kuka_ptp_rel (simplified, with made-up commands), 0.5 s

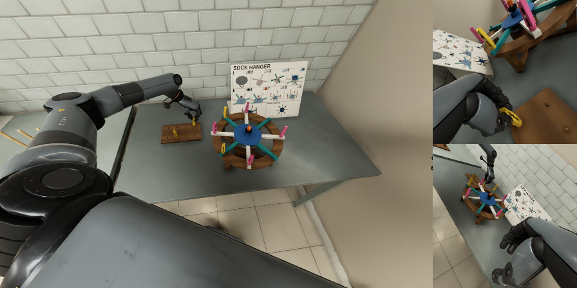R joints 56 129 -56 116 149 -60 -56, 421 -419 1152, 1 0 -100, 62 79 0, 38, tips 17 20 124, 26 74 124, 6 74 124, -13 40 67. L joints 50 66 -59 73 114 -54 -61, 621 344 877, -1 2 -100, -46 89 2, 2, tips 15 -38 123, 25 -59 125, 6 -54 123, -13 -40 59. Torso joints 701. Base. Camera 119 25 1445, 55 20 -81, 35 -94 0

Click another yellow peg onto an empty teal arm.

R: PTP_REL {A1 0.08, A2 0.05, A3 0.04, A4 -0.14, A5 0.10, A6 -0.22, A7 -0.03}
R: GRIP(38.0)
L: PTP_REL {A1 4.13, A2 7.49, A3 -0.29, A4 11.38, A5 -0.18, A6 -0.91, A7 9.47}
L: GRIP(0.0)
L: SET_index({index_x 0.0, index_y 0.9, index_z -0.8})
L: SET_ring({ring_x -0.2, ring_y -2.0, ring_z -1.6})
SET_torso({t1 -1.4})
